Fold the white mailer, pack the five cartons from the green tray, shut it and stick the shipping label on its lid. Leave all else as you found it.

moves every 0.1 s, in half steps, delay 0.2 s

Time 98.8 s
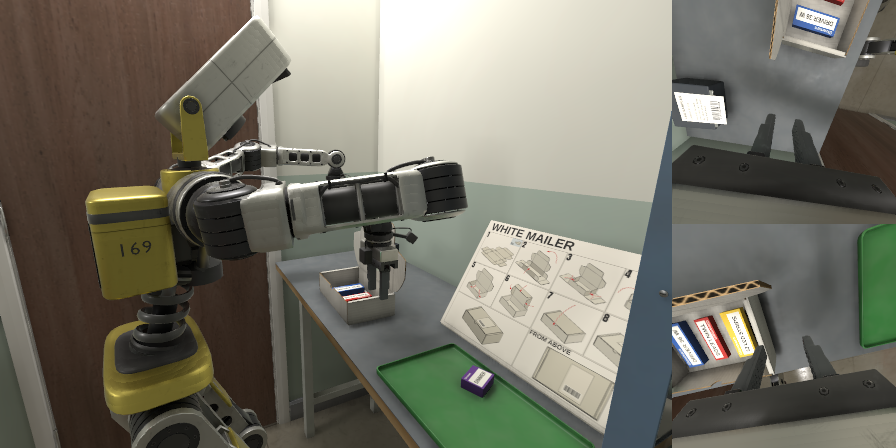C513 R526589439500600500535500406051e537515370 L501562535500600500407500464025e429504523

R583514402498474500500
R586512403498472500504
R585512401498472500500
R585512401498472500504
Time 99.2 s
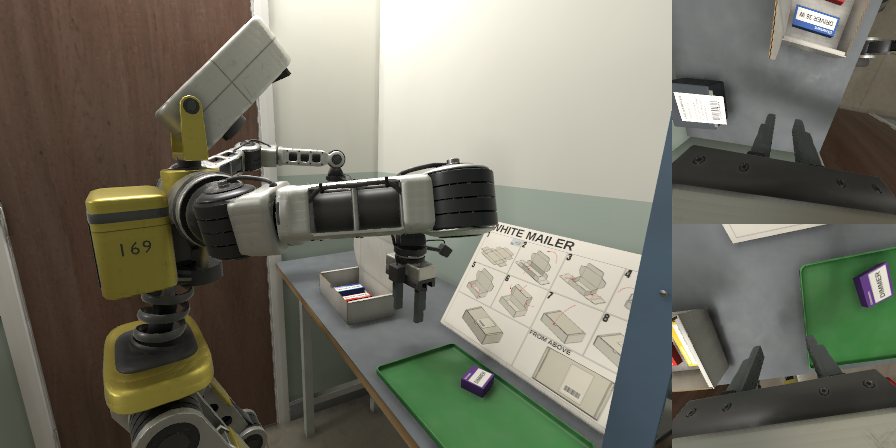C513 R541591415500600500548500412059e535515346 L501562535500600500407500464025e429504523

R583512402498474498500
R575510411500476498500e481506458
R544506446500484500500e491500481
R516502483
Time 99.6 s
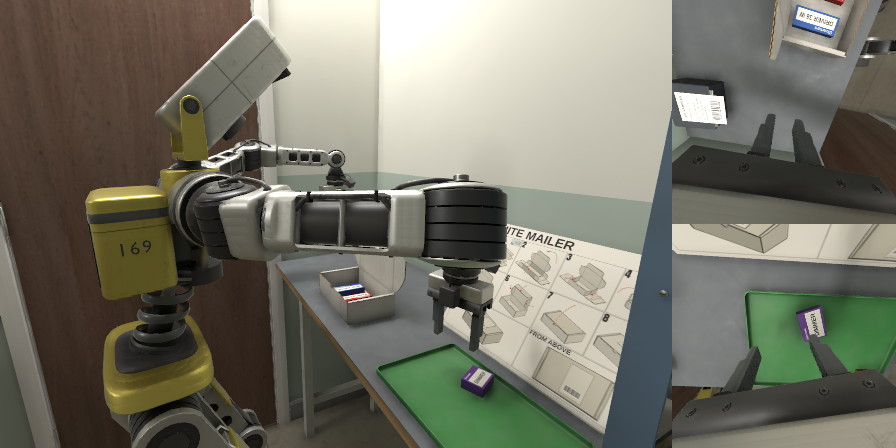C513 R560593393500600500565500424067e530519331 L501562535500600500407501464025e429504523

hold
hold
hold
hold
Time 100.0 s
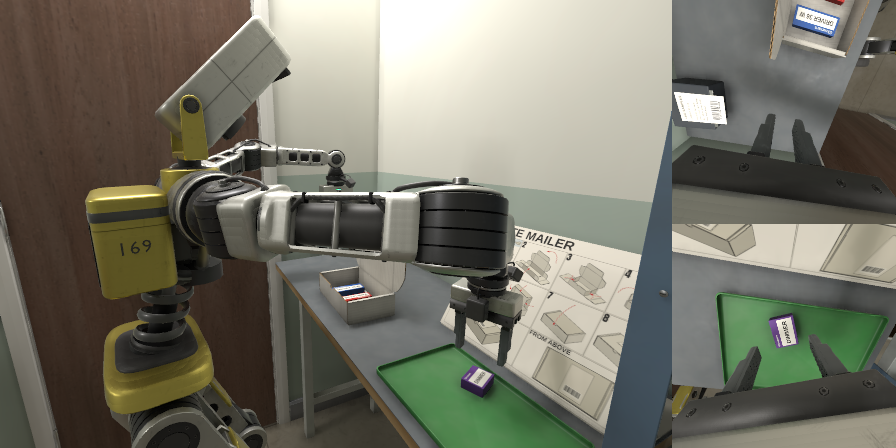C513 R566594386500600500570500428067e528519328 L500562535500600500407501464025e429504523

hold
R498498502
hold
hold
hold
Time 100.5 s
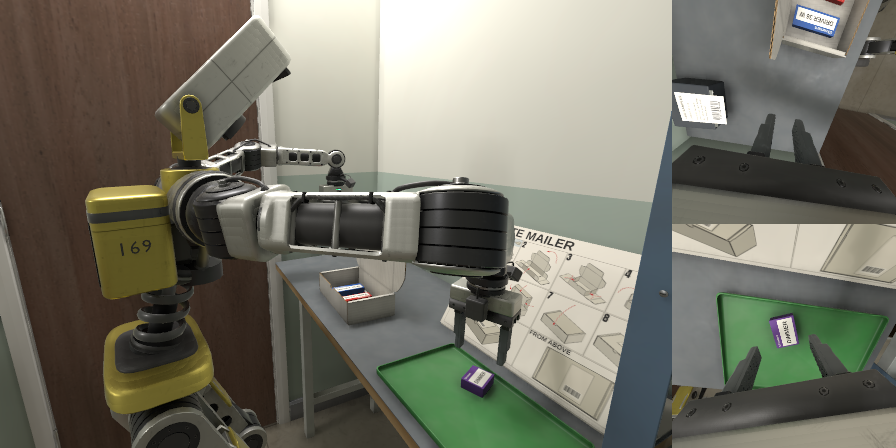C513 R566594386500600500570500428067e529519328 L500562535500600500407501464025e429504523

R502540498
R502576498
R500576498500502500500
R500554498
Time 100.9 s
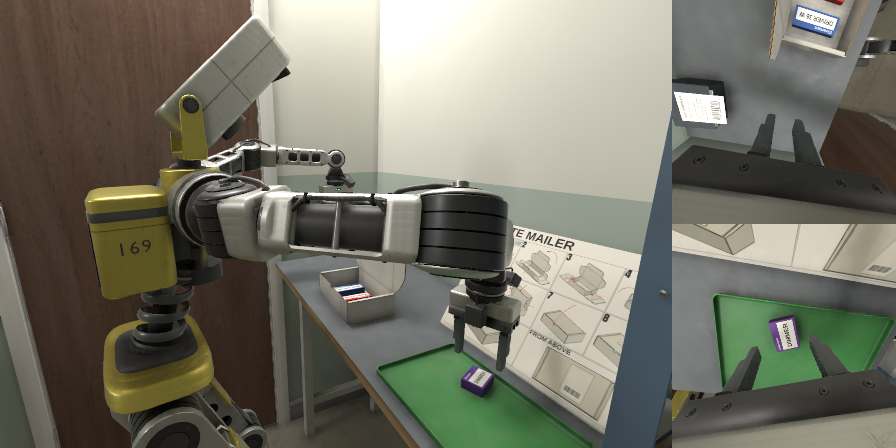C513 R566600386500600499570500428067e529520329 L500562535500600500407501464025e429504523

R500528500
hold
R500500500
R500500500500500500467
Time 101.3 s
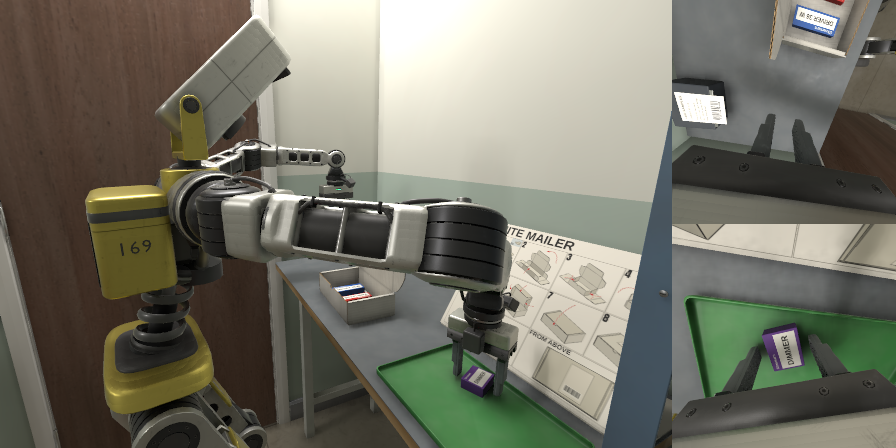C513 R566610386500600500569500428067e530524331 L501562535500600500407501464025e429504523

hold
hold
hold
hold
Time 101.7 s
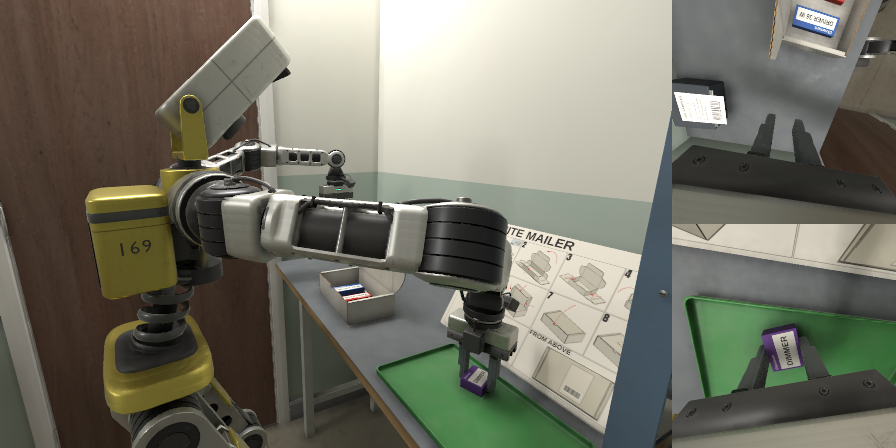C513 R566610386500600500569500428041e530524332 L500562535500600500407501464025e429504523

hold
R498468500
R495438505500504500500
R476430524500514500500
R450440544500522500500e501474504
R437458561500524500500e510478523
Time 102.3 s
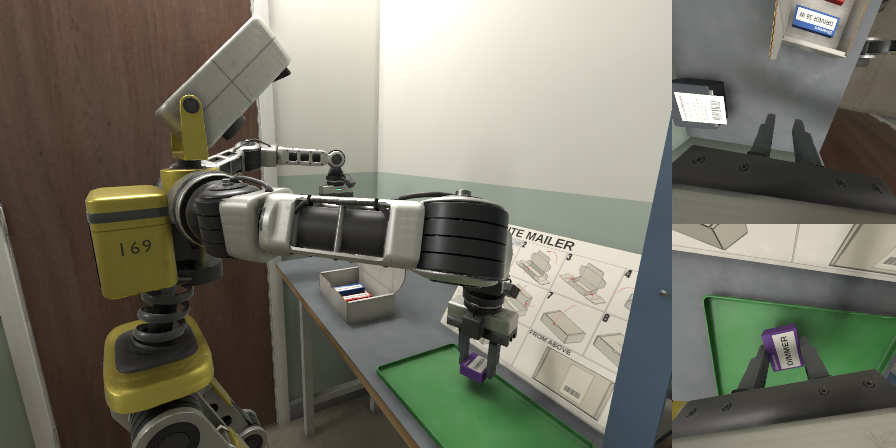C513 R565601387500600500567500426041e529522330 L500562535500600500407501464025e429504523

R428476568498524500500e516484536
R424484571500526502500e517490544
R424482571502526502500e515488546
R424480571500526500500
